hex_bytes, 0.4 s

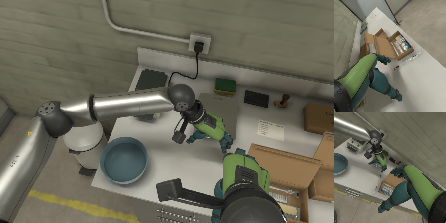R 121 475 136, 0 100 0, 35 0 94, 96, tips 15 -12 123, 21 106 124, 4 106 125, -13 107 122, -28 104 102. L 148 707 337, 0 100 0, -97 0 24, 96, tips 15 12 123, 23 -104 125, 6 -105 125, -10 -40 66, -21 -39 60. Camera 880, 2 84 55, 100 -3 0

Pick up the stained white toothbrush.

80080080080080080000080080080080080080080080080080080080080080080079C6B69C180080080036E80278480680286F8037FF886800800800800800800800
